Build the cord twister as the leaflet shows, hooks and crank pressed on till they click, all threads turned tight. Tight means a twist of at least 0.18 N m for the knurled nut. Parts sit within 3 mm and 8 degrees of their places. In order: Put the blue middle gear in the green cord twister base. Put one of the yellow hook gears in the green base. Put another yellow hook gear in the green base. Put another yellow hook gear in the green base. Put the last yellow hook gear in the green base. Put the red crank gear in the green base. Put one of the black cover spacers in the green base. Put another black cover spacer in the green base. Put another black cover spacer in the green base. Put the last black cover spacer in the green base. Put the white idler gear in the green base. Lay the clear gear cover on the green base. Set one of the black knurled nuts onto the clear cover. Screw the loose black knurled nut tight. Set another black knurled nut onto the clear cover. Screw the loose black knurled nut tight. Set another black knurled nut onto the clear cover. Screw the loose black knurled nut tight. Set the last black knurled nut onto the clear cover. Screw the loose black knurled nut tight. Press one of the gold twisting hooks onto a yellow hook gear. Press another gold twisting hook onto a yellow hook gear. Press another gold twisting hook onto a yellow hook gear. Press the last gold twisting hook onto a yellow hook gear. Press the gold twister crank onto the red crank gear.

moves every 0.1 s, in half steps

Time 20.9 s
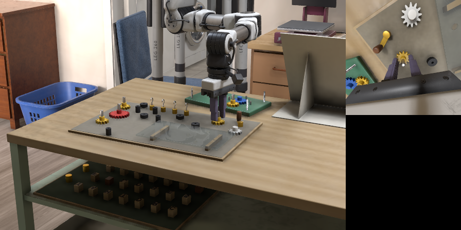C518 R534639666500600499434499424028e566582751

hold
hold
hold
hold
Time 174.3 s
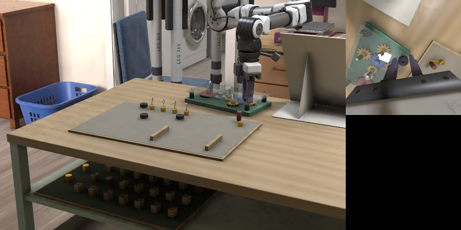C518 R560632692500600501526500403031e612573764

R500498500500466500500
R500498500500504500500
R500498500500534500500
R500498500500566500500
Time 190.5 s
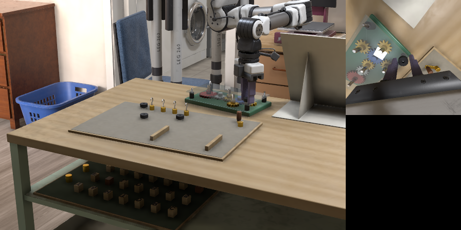C518 R560632692501600501539500408028e612573764

R500498500500504500500
R500500500500532500500
R500500500500564500500e502504501
R500500500500590500500
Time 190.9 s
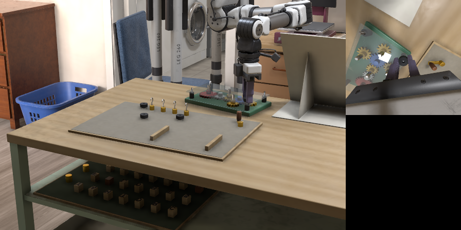C518 R560632692501600501511500401023e612574764

R500500500500602500500
R500500500500604500500e504510502
R500500500500604500500
R499500502500606500500e502506501
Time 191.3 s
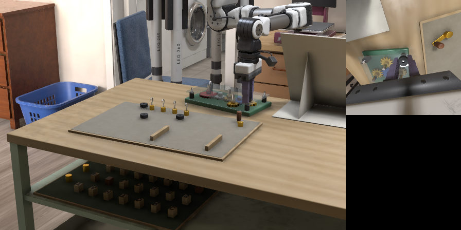C518 R560632691501600500443501418023e613576764

R499500502500606500500
R499500502500606500500e502508501
R501500503502604501500
R501500503502604501500e502506501
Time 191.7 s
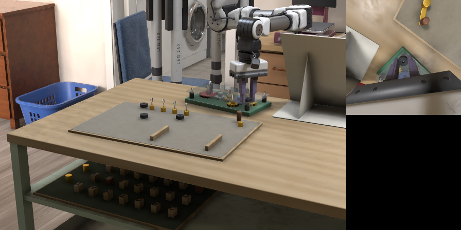C518 R560632691501600500403500476023e613578764

R501500503502604501500
R501500503500606500500e502504501
R501500503500606500500
R501500503501598498510
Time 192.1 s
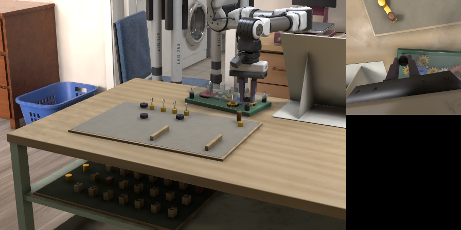C518 R560632691500600500408500538023e613579764

R504500502501568498508
R504500502500536500500
Re503494504
hold
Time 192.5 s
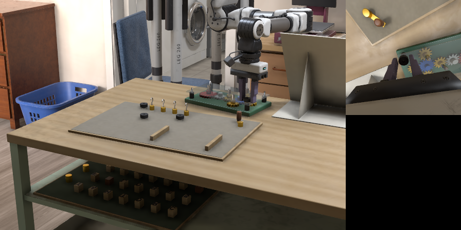C518 R560632692500600500425500566031e613581764

R500500500
hold
hold
hold
hold
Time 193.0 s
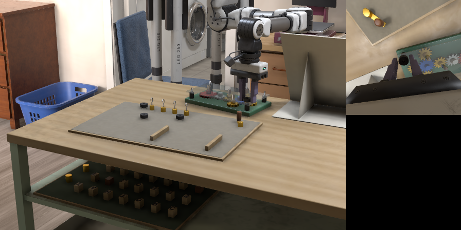C518 R560632692500600500425500566031e613580764

R500500500500460500500
R500500500500418500500e498492499
R499500502500394500500
R499498502500392500500
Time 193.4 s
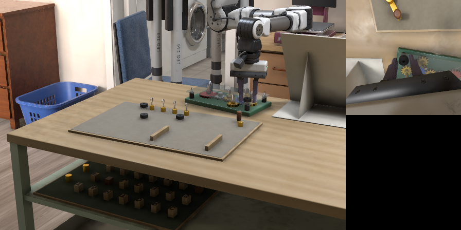C518 R560632692501600500402501518031e613579764

R500500500500392500500e498492499
R501500498500390500500
R500500500500390500500e498490499
R498500499499392502500
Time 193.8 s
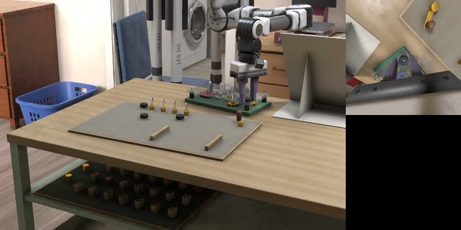C518 R560632692501600500416501446031e613578764

R500500500500392500500e499486502
R500500500500398500469
R500498500500428500500
hold
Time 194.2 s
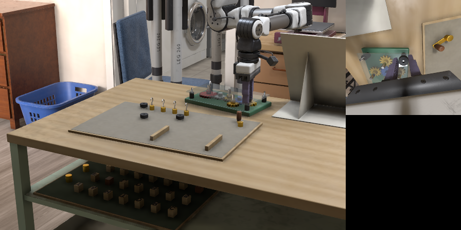C518 R560632692501600500460500408025e613576764

R500500500500506500500
R500500500500534500500
R500500500500564500500e502504501
R502500501500588500500
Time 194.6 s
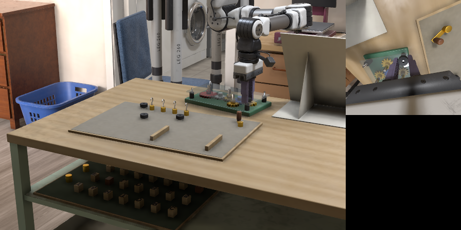C518 R560632692501600500436500424025e613577764

R502500501500602500500e502504501
R502500501500606500500
R502502501500606500500
R502502501500606500500e502506501
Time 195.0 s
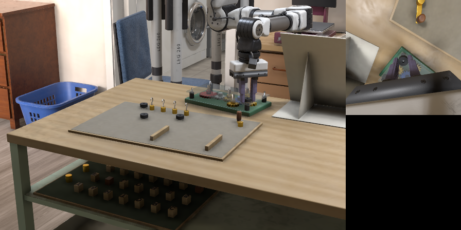C518 R560632692500600500401500485025e613579764

R502502501500606500500
R502502501500598500500
R502502501500564500500
R502502501500528500500
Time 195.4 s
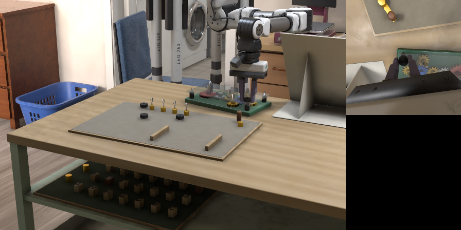C518 R560632692500600500408500540025e613580764

hold
hold
R502502501501498498510
R502502501501498498506
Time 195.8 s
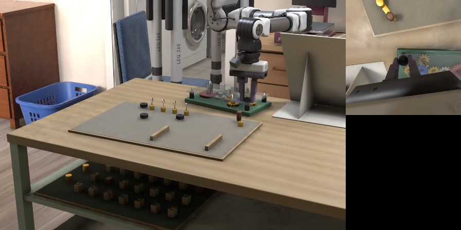C518 R560632692500600500409500541025e613580764

hold
hold
R500498500500496500500
R500498500500472500500e498490499
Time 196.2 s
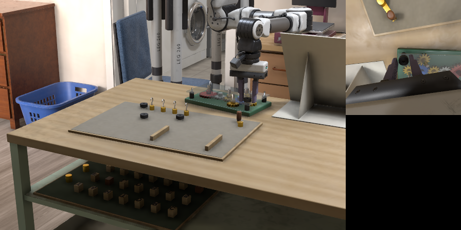C518 R560632692501600500408501540031e613580764

R500498500500448500500
R500500500500432500500
R500500500500434500469e500498500
R500500500500452500500
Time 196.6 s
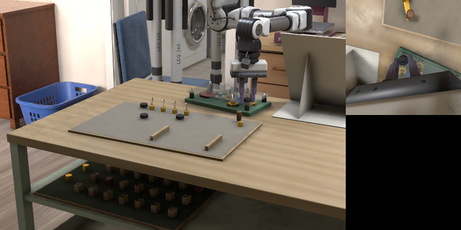C518 R560632692501600500400501496024e613579764

R500500500500476500500
R500500500500506500500
R503500499500534500500
R503500499500566500500e500500500
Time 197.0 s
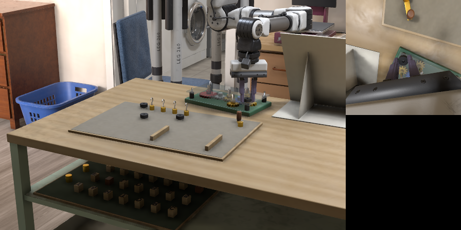C518 R560632692501600500400501500023e613579764

R503502499500584500500
R502502501500564500500
R502502501500530500500
hold
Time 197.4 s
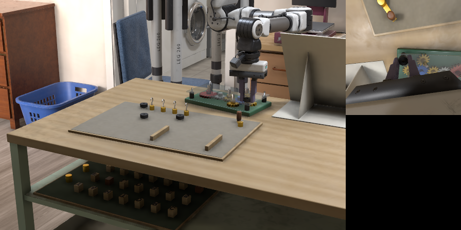C518 R560632692501600500408501539023e613580764

hold
R502502501500530500500
R502502501500556500500e500498500
R502502501500548500500
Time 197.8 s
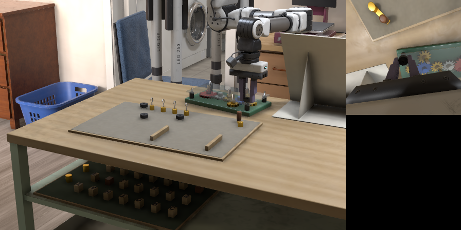C518 R560632692501600500416500555023e613580764

R502502501500522500500
hold
hold
R502502501500502500514
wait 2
